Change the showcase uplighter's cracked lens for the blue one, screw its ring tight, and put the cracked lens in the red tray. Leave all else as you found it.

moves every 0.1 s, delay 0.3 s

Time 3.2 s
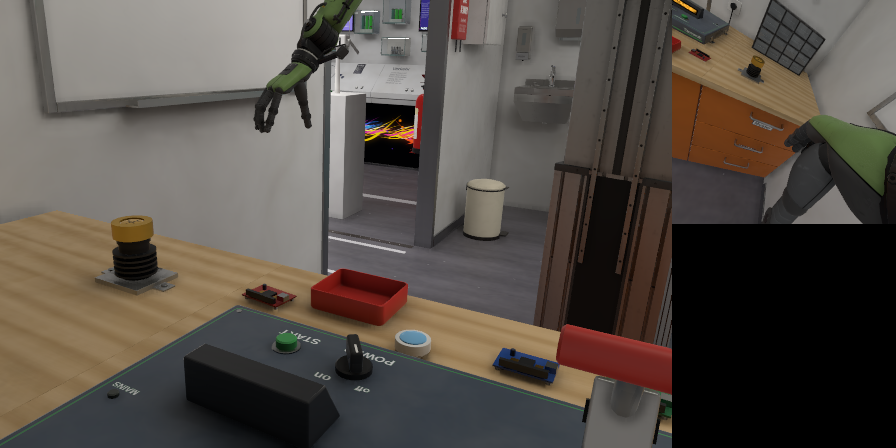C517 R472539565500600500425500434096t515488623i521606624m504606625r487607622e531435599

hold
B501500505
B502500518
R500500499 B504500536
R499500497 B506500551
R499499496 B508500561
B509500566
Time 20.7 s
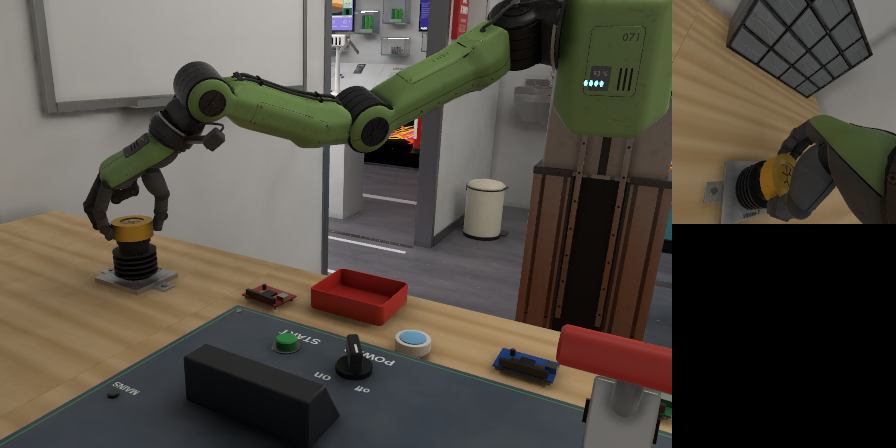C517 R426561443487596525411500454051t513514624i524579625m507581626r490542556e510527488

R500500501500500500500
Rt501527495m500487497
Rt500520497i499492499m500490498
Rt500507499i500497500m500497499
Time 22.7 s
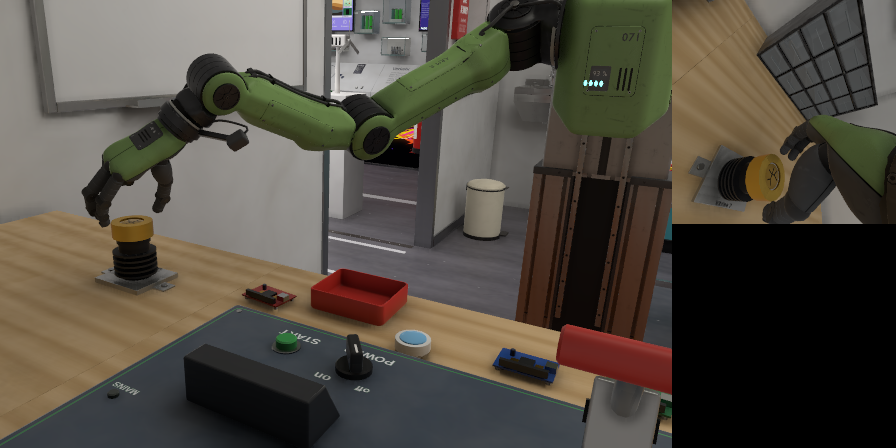C517 R426554444468588536426501432067t515506624i523588625m507588626r490541566e511530491

R502510502501500499500
R501507500
Ri501500500
hold
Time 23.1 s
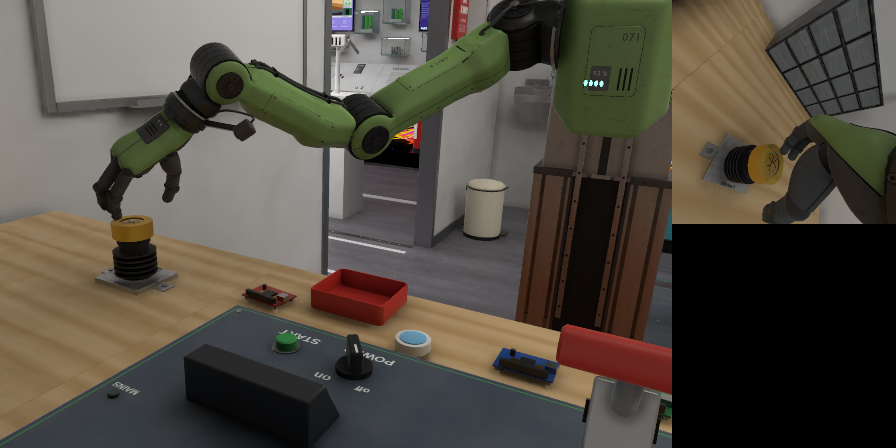C517 R429554447472586542427508433067t515506624i523588625m507588626r490541566e511530491

Ri502500501
R501505500i503500501
R506505496501499499500
R512506493501498499500
R517506495i504500500
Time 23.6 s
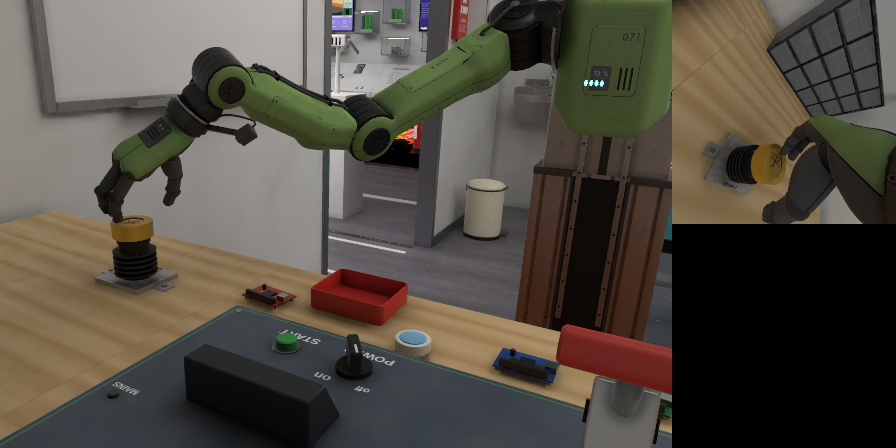C517 R429554447471586541427508432066t515506624i522587625m507588626r490541566e511531491

R519505501501501498500
R518505507501503498500i504501500
R516506511501505498500
R511506515501506498500i504499500
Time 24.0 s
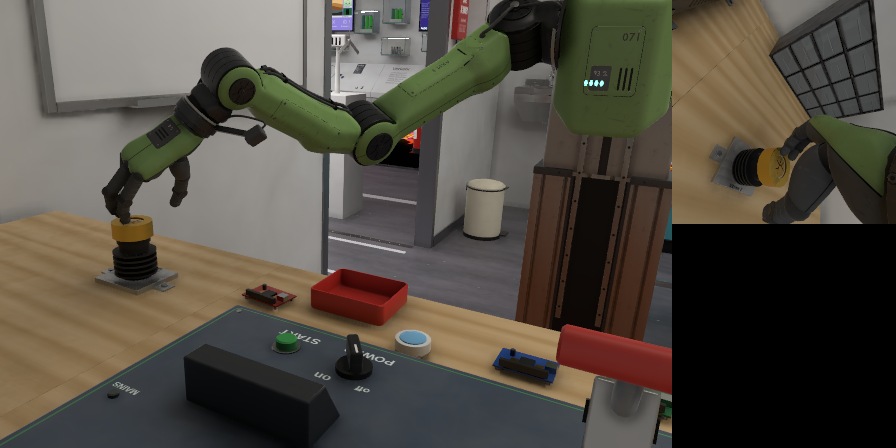C517 R433554445469586541428507431066t515506624i522587626m507588626r490541566e512533492

R505505517502507498500i504496500
R497506517502507498500i503494501
R491506516502506498500i502493501
R485507514502505498500i501495501
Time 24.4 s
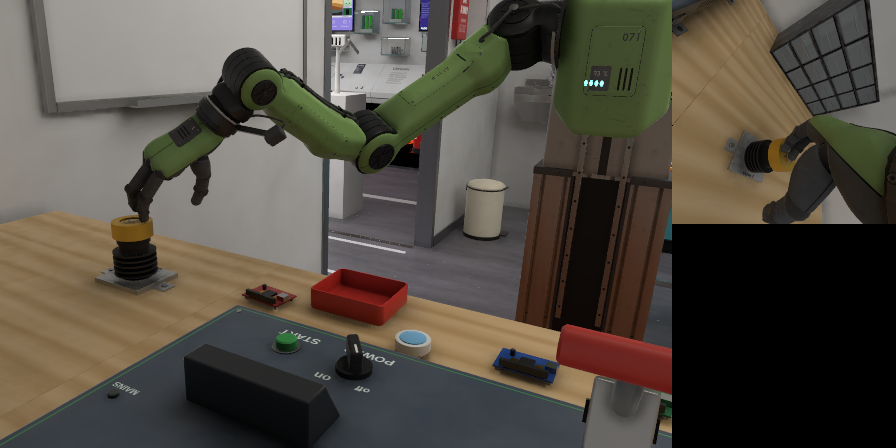C517 R439554449472586542423506436069t515506624i524592625m507588626r490541566e513538497

R481507510i500497500
R480507504502500498500
R480507498502497498500i500502500
R482506492501495499500i500504500
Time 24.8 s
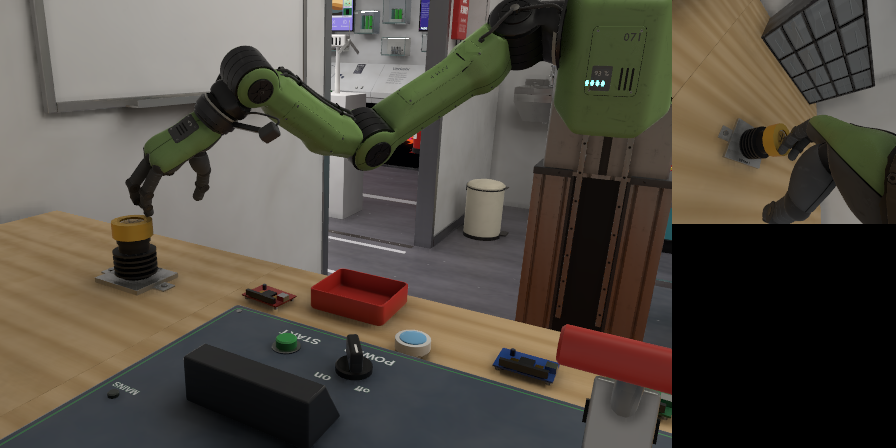C517 R437554455476587544419506442066t515506624i526585626m507588626r490541566e512536500

R486506488501494499500i501507500
R493505484501493499500i501509500
R499505481501493499500i502510500
R507505481501494499500i503509500
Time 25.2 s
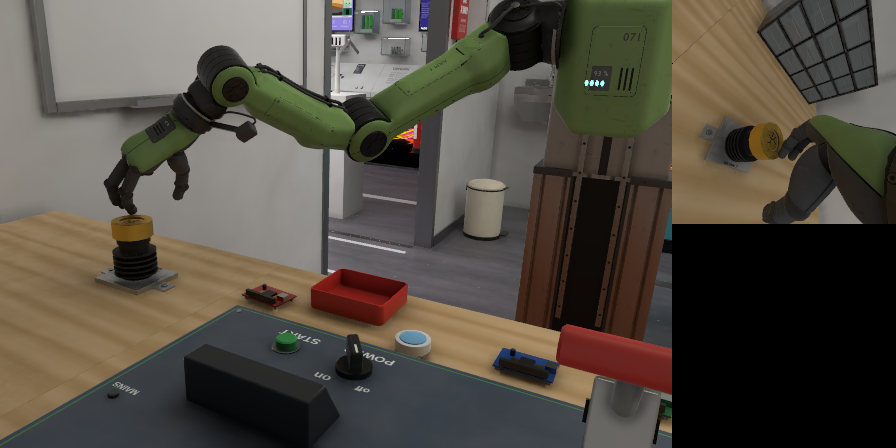C517 R429554455475586544421508440063t515506624i523580625m507588626r490541566e510532496

R512505483501495499500
R517505488i504506500
R519505495
R519505501501501499500
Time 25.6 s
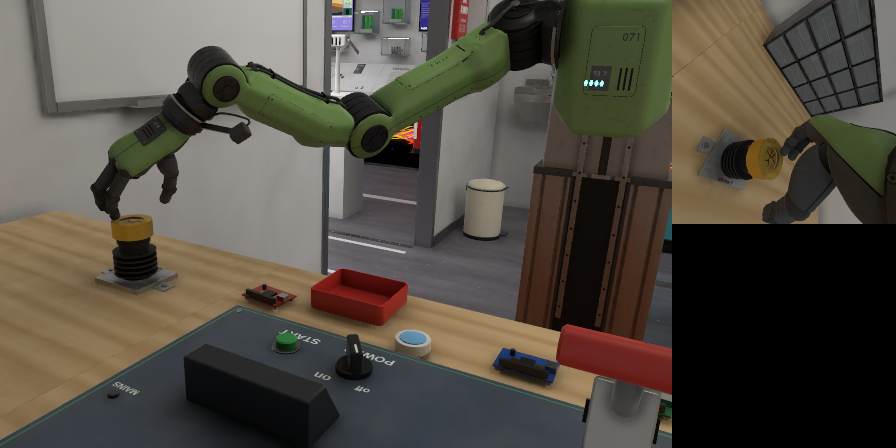C517 R428554448471586542426508433066t515506624i522587625m507588626r490541566e510530491

R519505505501503498500i504503500
R516505510501505498500
R511505514501506498500i505498501
R505505516501507498500i504494501
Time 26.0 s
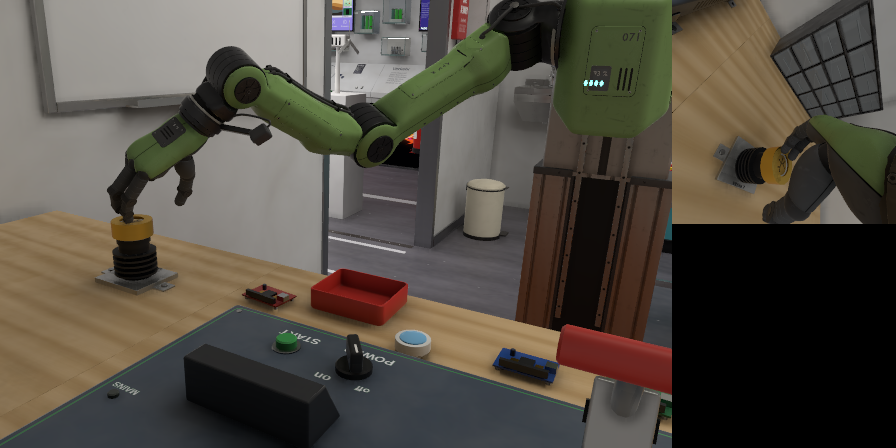C517 R435554446470586541427507432068t515506624i523591625m507588626r490541566e513534493

R498506518502507498500i502491501
R491507518502506498500i500490501
R485507516502505498500i499492501
R480507512i499496500
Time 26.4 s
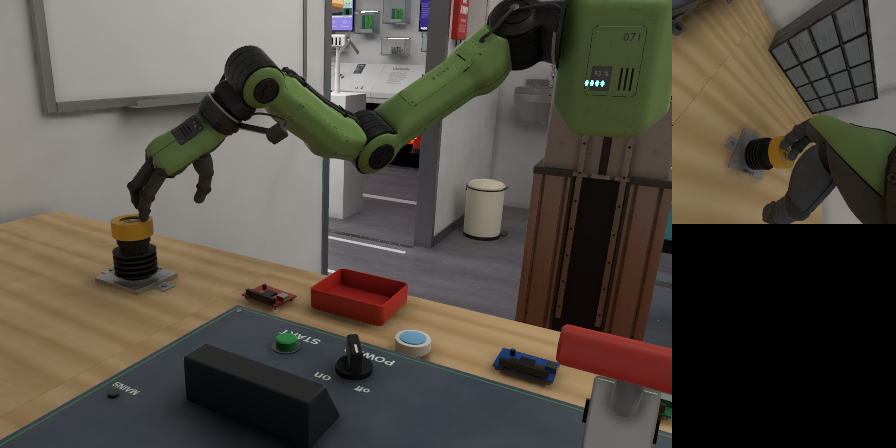C517 R440554450473587542422506438071t515506624i527596625m507588626r490541566e513538498

R479507506i499499500
R480507499501498498500
R482506494501495499500i500504500
R486506489501494499500i501507500
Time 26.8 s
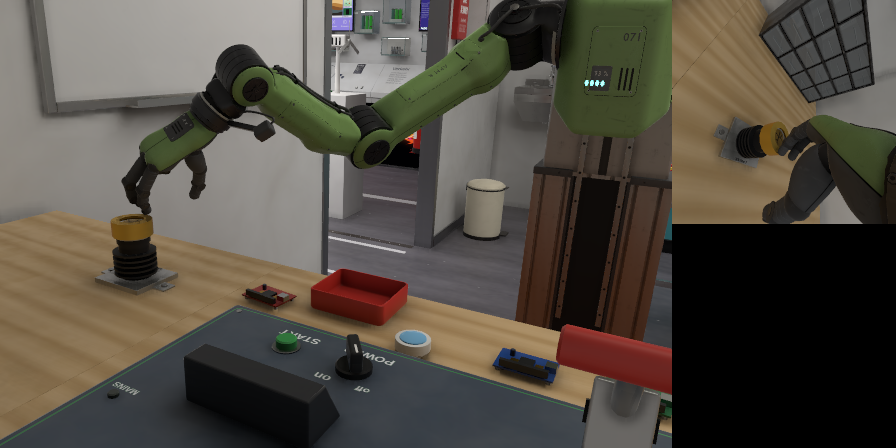C517 R435554456476586544418507442065t515506624i525583626m507588626r490541566e511535499

R492505484501493499500i501509500
R499505481501493499500i502510500
R505505480501493499500i503509500
R511505484501495499500i504506500
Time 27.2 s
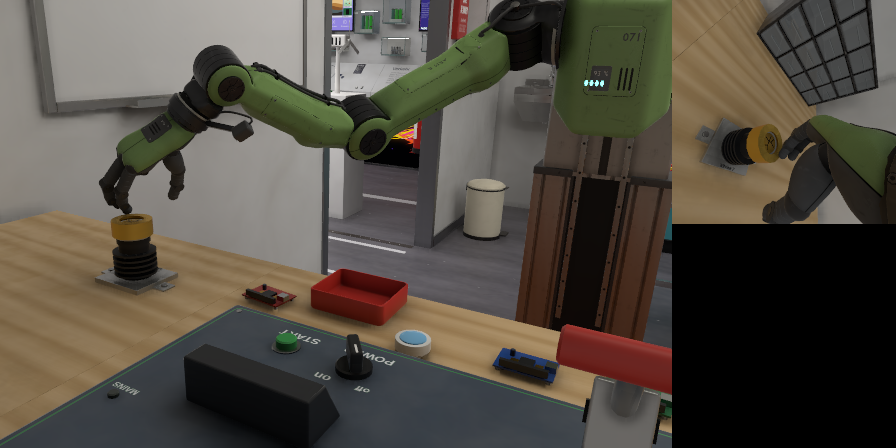C517 R428554454474586543422507438063t515506624i522580625m507588626r490541566e510531495

R516505488501497499500
R519505494i504505500
R520505500501501498500
R519506505501503498500i504503500
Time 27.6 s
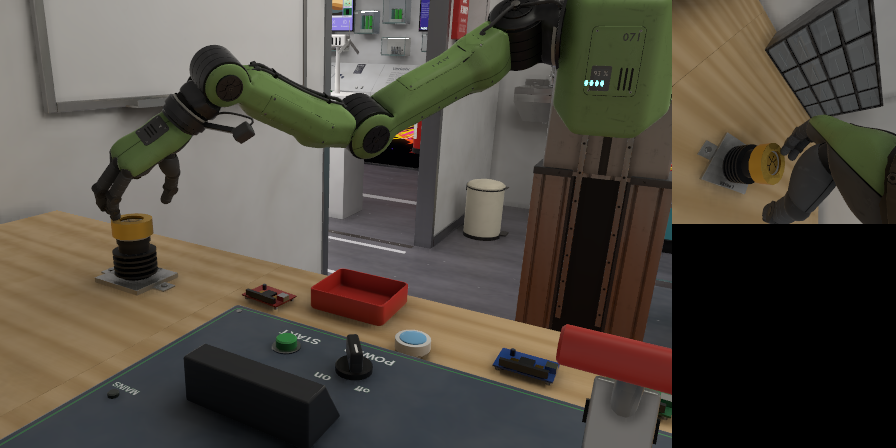C517 R429554447470586541427507432066t515506624i522587625m507588626r490541566e511530491

R516506509501504498500i505501500
R512505514501506498500i505498501
R506505517501507498500i504495501
R499506518502507498500i502492501
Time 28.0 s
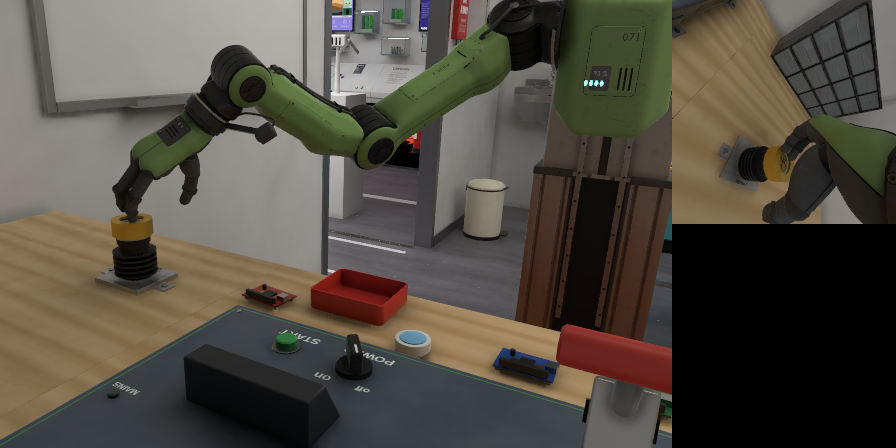C517 R437554446471586541426507433069t515506624i523593625m507588626r490541566e513535494

R492507518502506498500i500491501
R485507516502505498500i499493501
R481507512502504498500i499496500
R480507506502501498500
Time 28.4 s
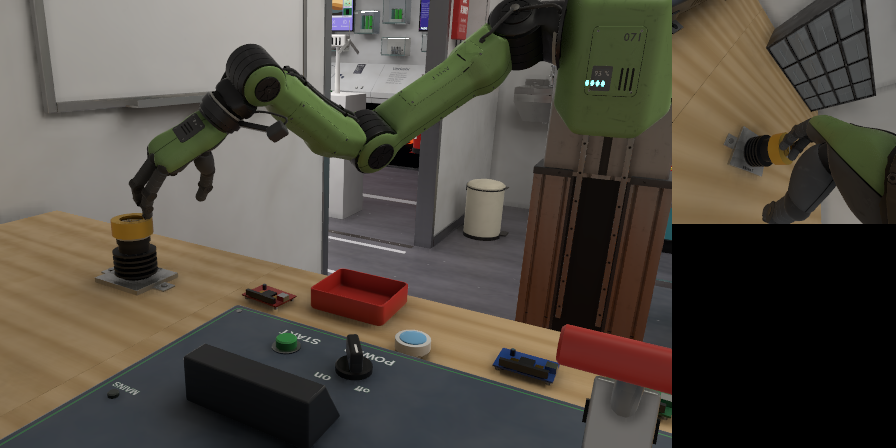C517 R440553451474587543421506439069t515506624i527592625m507588626r490541566e513537498

R480507500502498498500i500502500
R483506494501496499500i500504500
R487505490501495499500i501507500
R493500491501496499500i502509500
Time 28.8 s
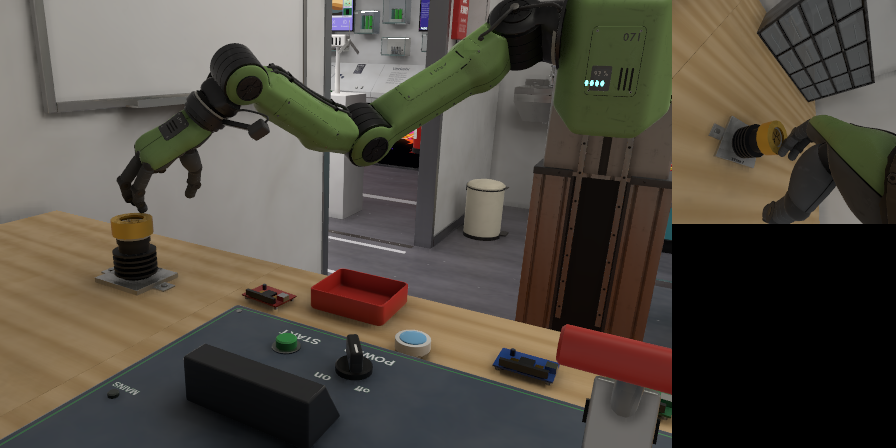C517 R433553456476586544419507442064t515506624i524582625m507588626r490541566e511534498

R499495494i502510500
R502495497i502509500
R501497499i500502500
R500499501i499498500
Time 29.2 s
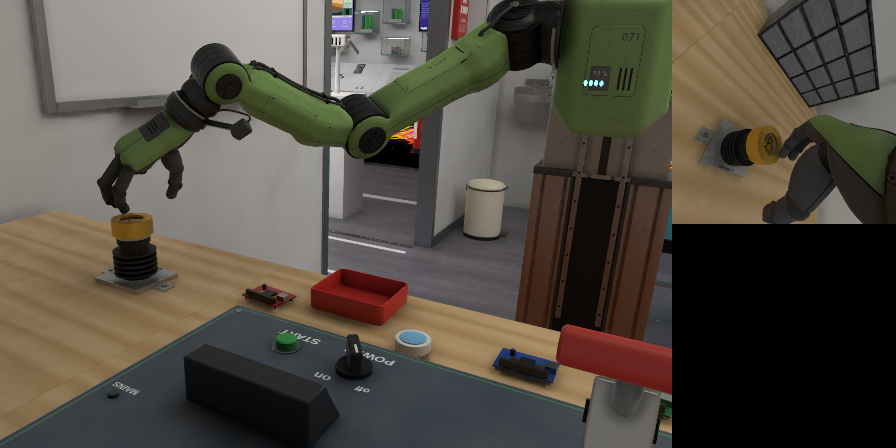C517 R428553453475586544422508438064t515506624i523583625m507588626r490541566e510530494

hold
R499499499499502499500t500498500i499500500m500502500
R498497497492512495500i500501500
R496495496484523492500
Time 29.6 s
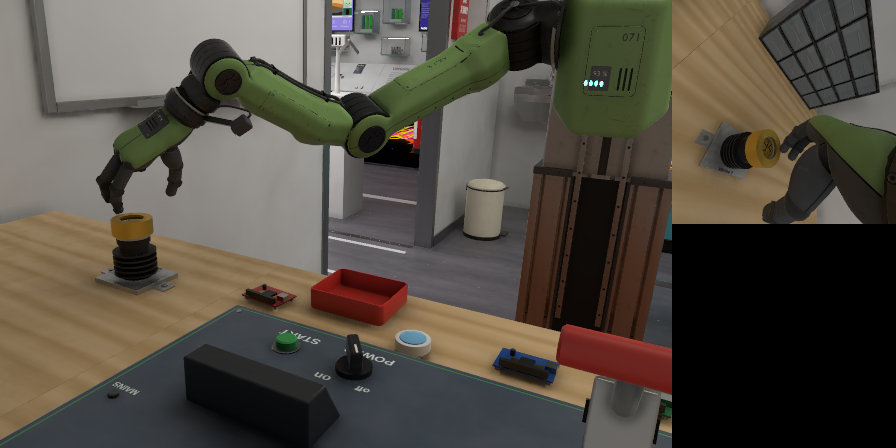C517 R428552453475586544422509438068t515506624i524590625m507588626r490541566e509530494

R495496495480529492500
R496498495480530493500
R497499496480531495500
R498500497480531498500
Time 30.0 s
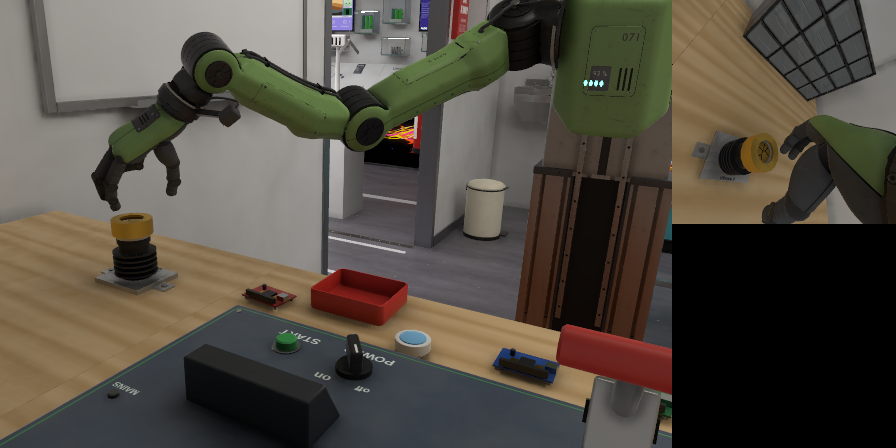C517 R428551451487592536413507451070t515505624i524589625m507589626r490541566e508525491

R498501497480531501500
R499502497480531503500
R501502496479529506500
R502504496479527508500
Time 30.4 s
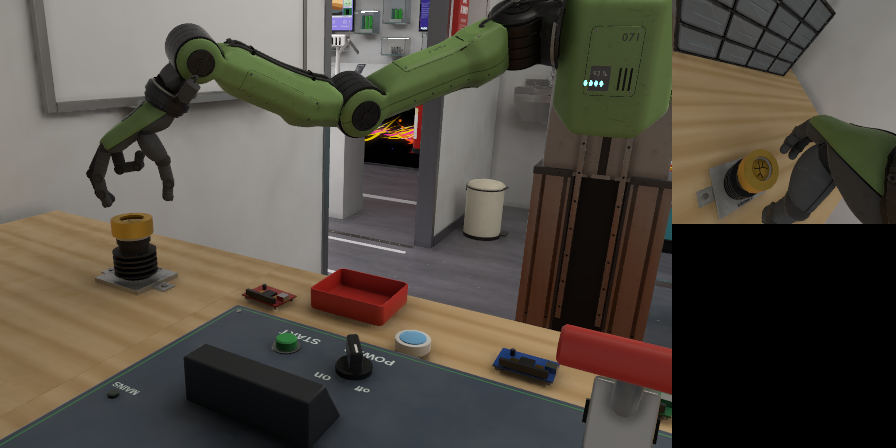C517 R427551448505600508400505493070t515505624i524589625m507589626r490541566e507520489

R502508496479523510500
R502511496480517511500
R501516497487509507500
R500518499
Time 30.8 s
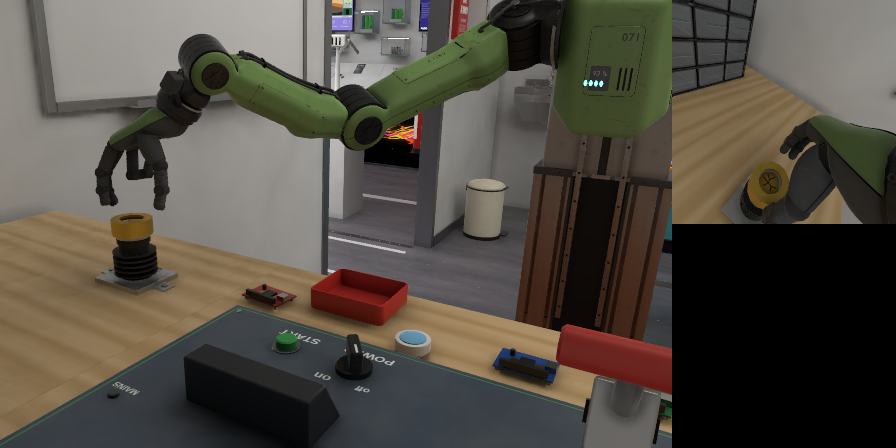C517 R426552446493597478406501534070t515505624i524589625m507589626r490541566e508527493

R500512499
hold
hold
hold
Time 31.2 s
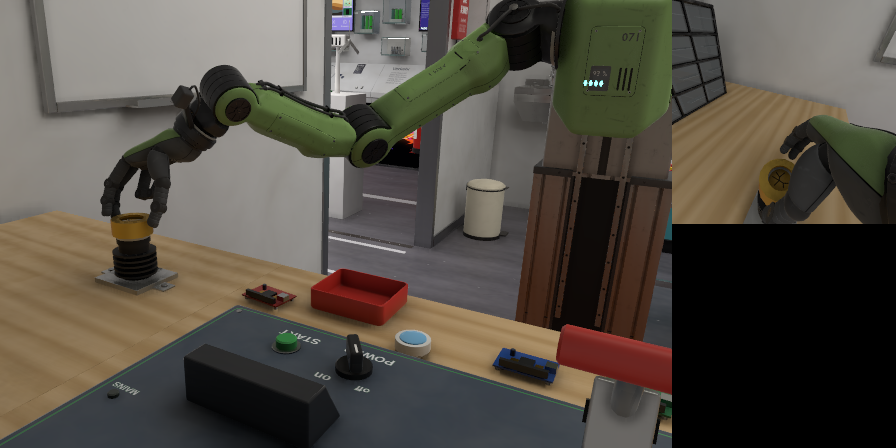C517 R426558444479590462413500549070t515505624i524589625m507589626r490541566e511535499

hold
Rt500504500i500495500m500496500
Rt500512500i500487500m500488500
Rt500512500m500488500
Rt500503500i500499500m499499499
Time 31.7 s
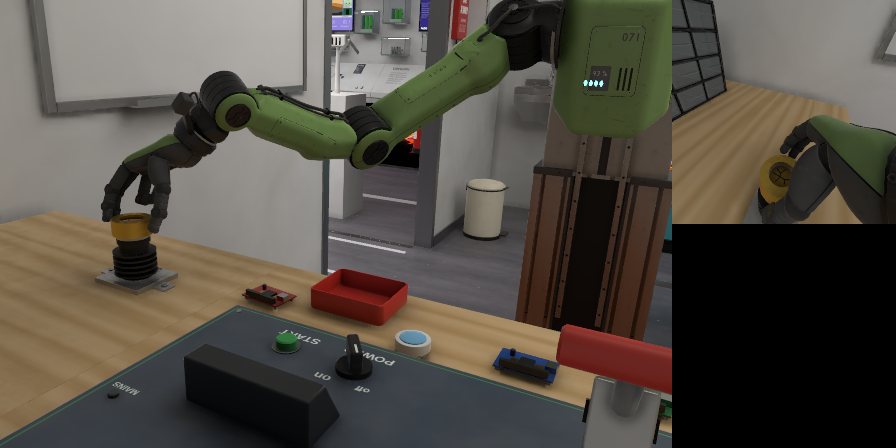C517 R426559444479590462413500548070t515505624i524589625m507589626r490541566e512536499

Rt500505500i499499500m499499499r500500498
Rt501510499i499497500m500497499r500500497
R500500500501499500500i500495500m500496499
R499500498509492496500t501511499i500493499m500493499r500500497
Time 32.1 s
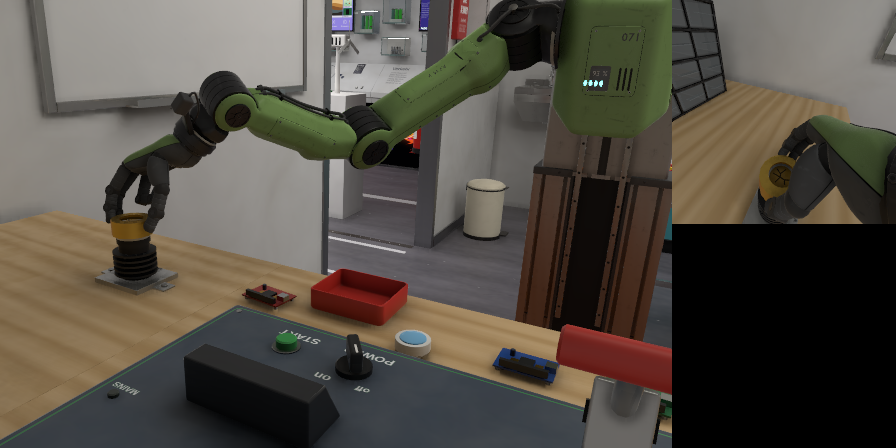C517 R426559444479590462413500548055t515512625i524581625m506582625r490541566e512536499

R497499497517484493500i500492499r500500497
R497499496520478493500
R498500496520476495500t499512499i500494500r500501497
R499500497518474497500
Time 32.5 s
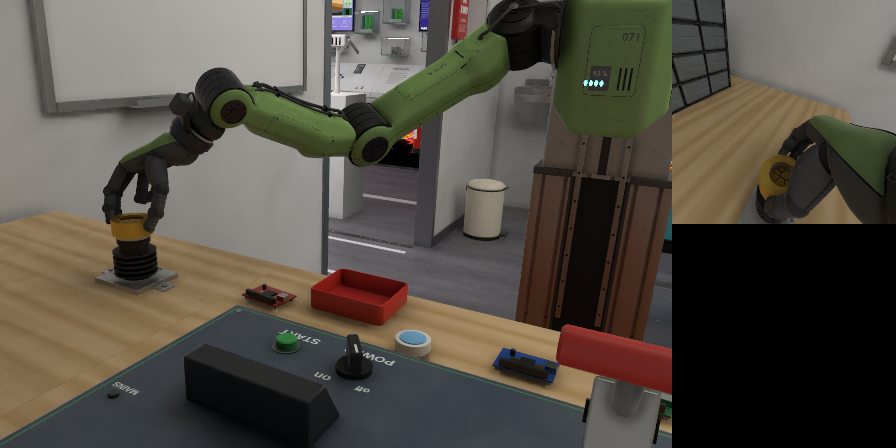C517 R426559444485594468409500541052t516514624i524580625m506581625r490541562e511534497

R500501497518474499500
R500501497517474500500r500501497
R501501497517474502500
R501502497517473504500
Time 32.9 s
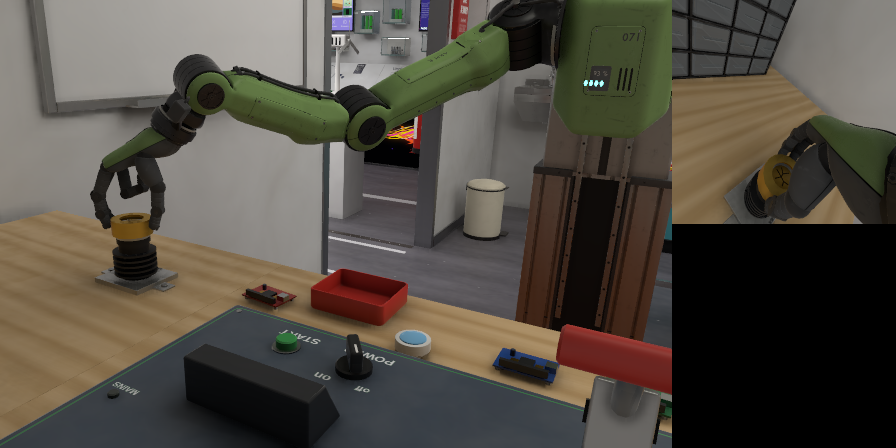C517 R426559443499600494400500506052t515513625i524579625m506580625r490542559e509526490

R502502498517473506500
R502502498516474507500
R502503498515476508500
R502502499511483507500
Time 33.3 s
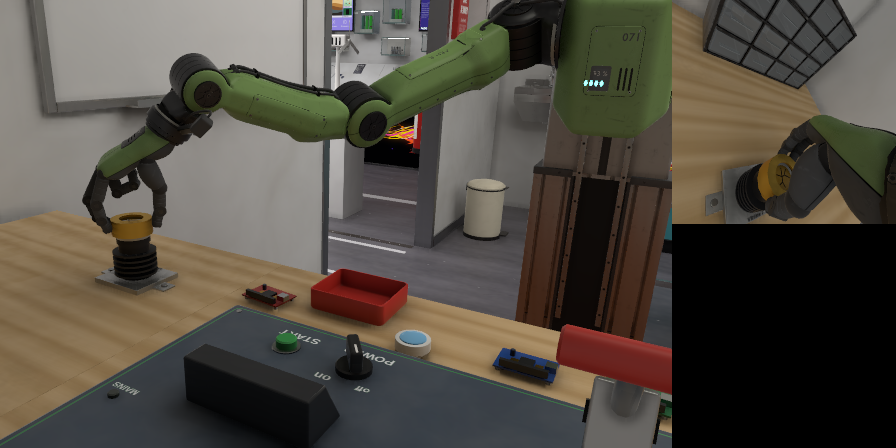C517 R426559443494598517406500467051t515513625i524579625m506580625r490542556e509524487

R501501500506491504500
R500498500503496502500
R500495500
R499495501
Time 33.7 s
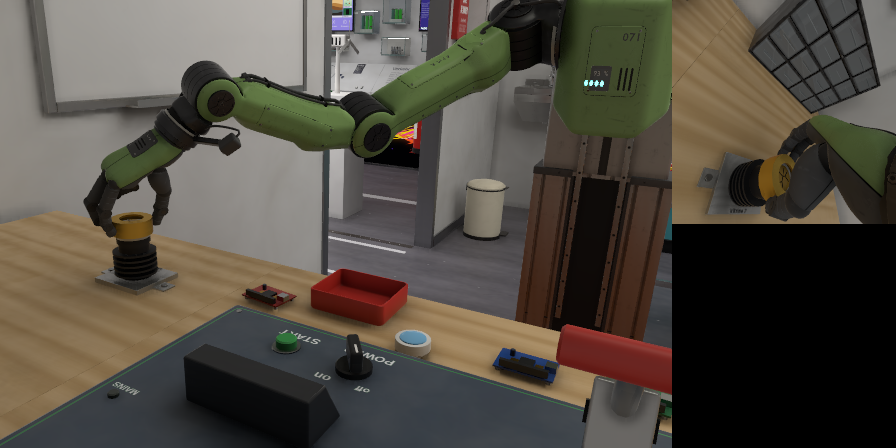C517 R426559443477592532419500441051t514513625i524579625m506580625r490542556e511529489

R499496501
hold
hold
R498495501495508497500t500515498i498493499m500493499r500501500
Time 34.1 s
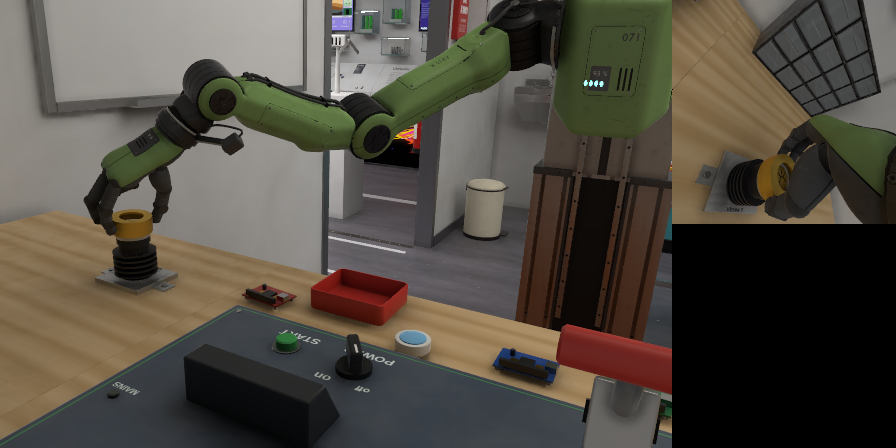C517 R426559443475591533421500439052t515513625i525579626m506580625r490542556e511529489

R498491501491514494500t501525495i498488498m500489497r500500501
R502482497493510495500t502529494i498486498m500486497
R510477490497501498500t502530493i498484497m500485496
R523487476499494500500r500501499
